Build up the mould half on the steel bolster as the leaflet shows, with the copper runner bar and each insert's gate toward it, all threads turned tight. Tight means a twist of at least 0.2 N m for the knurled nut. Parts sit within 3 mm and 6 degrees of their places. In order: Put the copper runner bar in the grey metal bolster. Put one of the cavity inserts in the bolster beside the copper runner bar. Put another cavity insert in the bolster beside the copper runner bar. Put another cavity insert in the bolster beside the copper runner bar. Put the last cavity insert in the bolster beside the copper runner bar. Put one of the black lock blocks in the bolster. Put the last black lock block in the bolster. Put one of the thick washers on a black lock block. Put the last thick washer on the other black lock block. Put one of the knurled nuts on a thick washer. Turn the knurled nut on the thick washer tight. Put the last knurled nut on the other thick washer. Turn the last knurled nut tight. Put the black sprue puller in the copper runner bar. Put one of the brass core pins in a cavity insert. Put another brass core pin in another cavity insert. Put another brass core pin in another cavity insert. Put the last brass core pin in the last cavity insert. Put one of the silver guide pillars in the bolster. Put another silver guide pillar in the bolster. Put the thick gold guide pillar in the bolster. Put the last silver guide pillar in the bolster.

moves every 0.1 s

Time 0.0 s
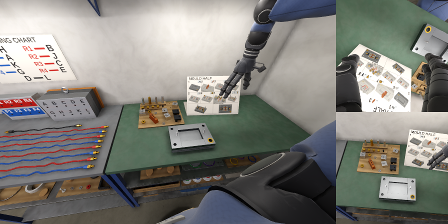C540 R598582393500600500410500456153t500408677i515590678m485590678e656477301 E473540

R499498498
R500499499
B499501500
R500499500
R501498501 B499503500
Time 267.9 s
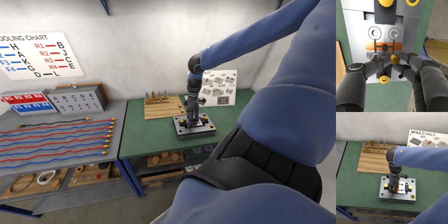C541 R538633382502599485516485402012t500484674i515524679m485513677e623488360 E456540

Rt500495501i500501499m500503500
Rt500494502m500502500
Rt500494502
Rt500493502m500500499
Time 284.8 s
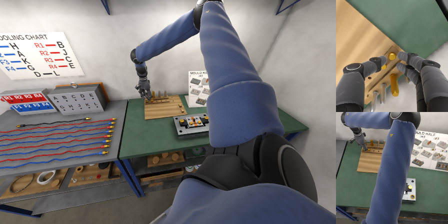C541 R456635455501599511427493568024t500476677i515522678m485522678e542499398 E456540

hold
R502507499
R503516500501499500500
R502519500
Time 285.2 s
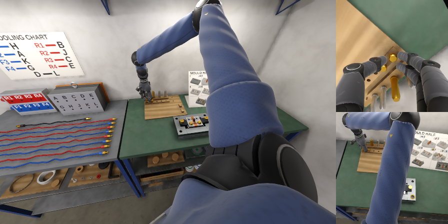C541 R457640456501599511426493567024t500476677i515522678m485522678e542501399 E456540

R500514499
R500506498
hold
Ri500500501
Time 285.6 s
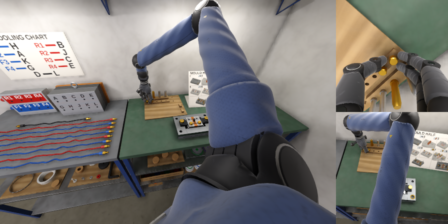C541 R457643456501599511426493567024t500476677i515523677m485522678e541503400 E456540

Rt500505500i500497501m500497501
Ri500490501m500491501
R500500499t500506500i500494500m500496500
Rt500501499i500494499m500494499
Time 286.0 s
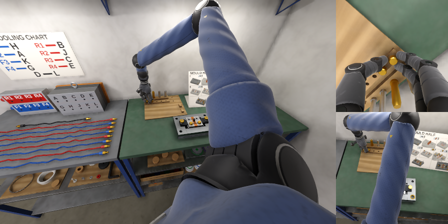C541 R457643456500599512426492567018t500478678i515519679m485517679e542503400 E456540

Rt500504499i500497499m500498499
R500501499t500513495i500491497m500491497
Rt500524490i500483494m500484494
Rt500531485i500478491m500479491
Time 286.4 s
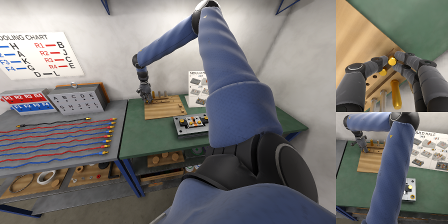C541 R457643456501599511427493567011t500480677i515515677m485511677e541503400 E456540

R500499499m500482492
R500495499t500530485
R500489499
R500483500
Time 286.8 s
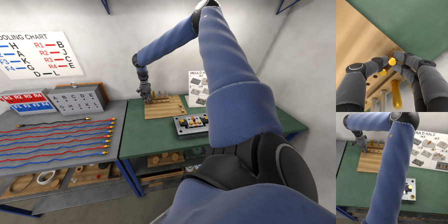C541 R457642455501599511427493568010t500481677i515514677m485511677e542502399 E456540

R499478499
R499477498
R499476497m500481491
R500489498
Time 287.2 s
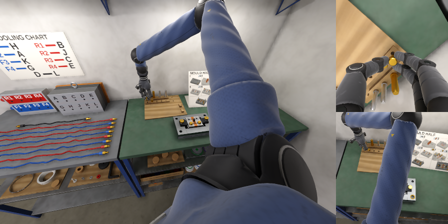C541 R457635455500599511426493567008t500482676i515514677m485512677e543498398 E456540

R500498500t500525488i500482492m500482491
Rt500520491i500486494m500485493
Rt500523489i500484493m500483492
Rt500525487i500482492m500481491
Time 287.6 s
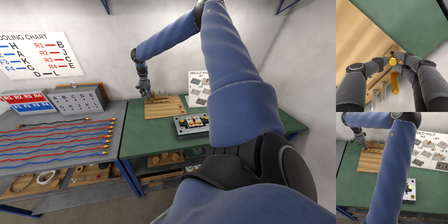C541 R457635455501599511426493567009t500482676i515514677m485512677e543498398 E456540

Rt500527487i500481492m500480491
hold
Rm500480490
Rt500526487i500480491
R502496497
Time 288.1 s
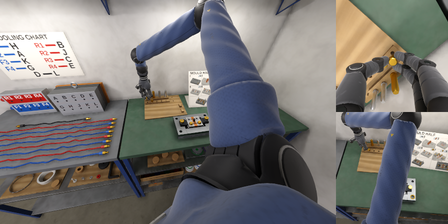C541 R457634455501599511426493567008t500483676i515514677m485512677e543498398 E456540

R507488494
R515482489499501500500
R528480480499502500500
R538482474499502500500e543497494
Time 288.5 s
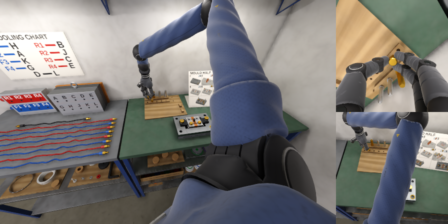C541 R463629451501599511427493568008t500483676i515514677m485512677e552495396 E456540

R544485470498502499500e548500493
R544488470498502499500
R543490470498502499500
R543491469498502499500
